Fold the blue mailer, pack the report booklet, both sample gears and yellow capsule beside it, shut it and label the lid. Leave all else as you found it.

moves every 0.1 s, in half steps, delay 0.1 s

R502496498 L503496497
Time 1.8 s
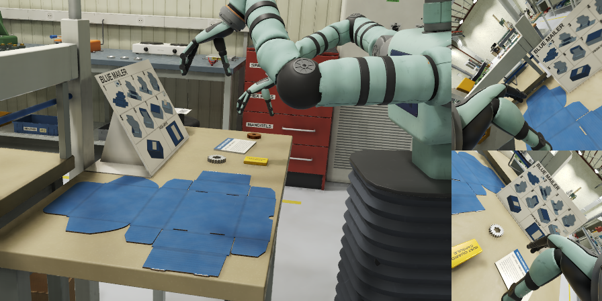C517 R524581623500600500400500501081t513490603i518589604m503589605e606514664 L488538527500600500600500500080t513510603i518411604m503410605e534533468

B499504499
B496513495
R505494495 B493524491
L507496487 B490536487
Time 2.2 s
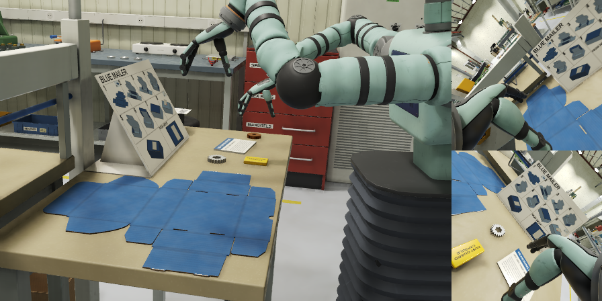C517 R527582620500600499400500502081t513490603i518589604m503589605e610514658 L489538525500600499600500498080t513510603i518411604m503410605e535533463

B488546483
B486554480
B485558478
B484559478
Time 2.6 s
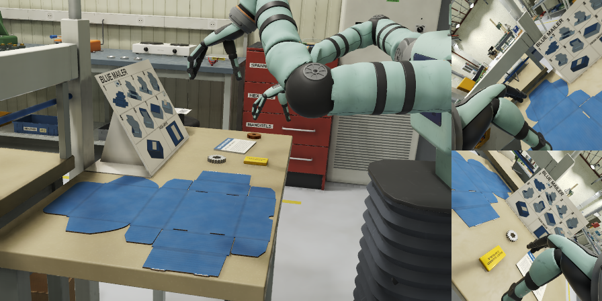C517 R538581602500600500400500508081t513490603i518589604m503589605e623514636 L495538508500600500600500492080t513510603i518411604m503410605e537533445

B485558479
B486555480
B487548482
B489539485
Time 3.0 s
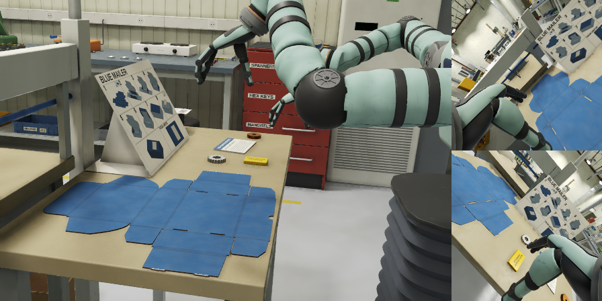C517 R549581583500600500401500514081t513490603i518589604m503589605e635514612 L500538492500600500599500486080t513510603i518411604m503410605e538533428

B493528490
B496516494
hold
hold
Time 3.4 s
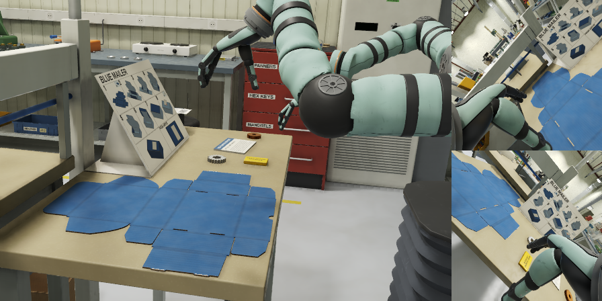C517 R552581576500600500401500516081t513490603i518589604m503589605e639515604 L501538487500600500599500484080t513510603i518411604m503410605e538533422

hold
hold
hold
hold
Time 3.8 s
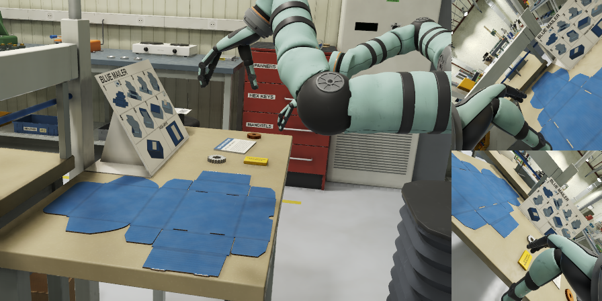C517 R552581577500600500401500516081t513490603i518589604m503589605e639514604 L501538488500600500599500484080t513510603i518411604m503410605e537533422

hold
hold
R469508493498500498500t500502501i500498501m500498500 L488532483498500498500t500498501i500502501m500502500
R435518481499500494500t500505501i500495501m500495500 L472568461499500494500t500495501i500505501m500505500
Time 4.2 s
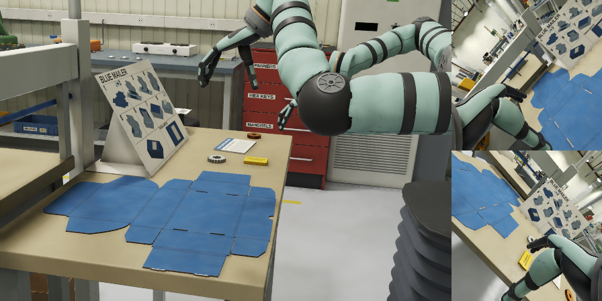C517 R549582577501600499401501517081t513490603i518589604m503589605e637522605 L500540486501600499599499484080t513510603i518411604m503411605e538535420

R417524469500498492500t500504501 L465580455500500492500
R417522469500498492500t500506500i500495500m500495500 L463578455500498492500t500494500i500505500m500505500
R419520469501498494500t500505500i500495500m500495500 L467580456500498492500t500495500i500505500m500505500
R422520472501500494500t500505500i500495500m500495500 L471578456499500494500t500495500i500505500m500505500
